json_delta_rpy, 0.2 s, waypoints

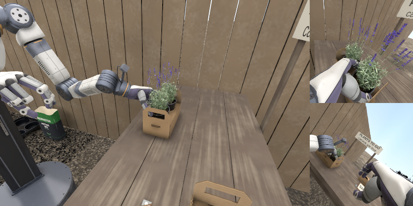R 531 82 1033, 42 35 -84, 65 53 54, 46, tips 15 17 124, 24 78 125, 6 77 125, -10 40 66, -22 39 60. L 657 425 920, 80 0 -60, -1 -100 -1, 82, tips 14 0 124, 23 -98 125, 6 -95 125, -10 -43 56, -22 -42 51. Base. Camera 964 -16 1241, -52 71 -48, 80 60 2

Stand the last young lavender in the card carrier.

{"right": {"position": {"x": -0.2, "y": 0.3, "z": 0.2}, "thumb": {"thumb_x": 0.2, "thumb_y": 0.0, "thumb_z": 0.1}, "index": {"index_x": -0.1, "index_y": -0.3, "index_z": 0.2}, "middle": {"middle_x": 0.3, "middle_y": -0.2, "middle_z": -0.7}, "ring": {"ring_x": 0.0, "ring_y": 0.0, "ring_z": 0.1}, "little": {"little_x": 0.7, "little_y": 0.0, "little_z": -0.2}}, "left": {"position": {"x": -4.4, "y": 0.3, "z": 2.0}, "rotation": {"roll": -0.1, "pitch": 0.0, "yaw": 0.0}, "grip": 0.89, "thumb": {"thumb_x": 1.1, "thumb_y": 1.3, "thumb_z": 0.1}, "index": {"index_x": 1.0, "index_y": 0.0, "index_z": 0.0}, "middle": {"middle_x": 0.0, "middle_y": -3.6, "middle_z": -0.1}, "ring": {"ring_x": -0.1, "ring_y": -0.2, "ring_z": -0.1}, "little": {"little_x": 0.4, "little_y": 0.0, "little_z": -0.1}}, "base": {"forward": 0.2, "left": 0.1, "turn_left": 0.0}}
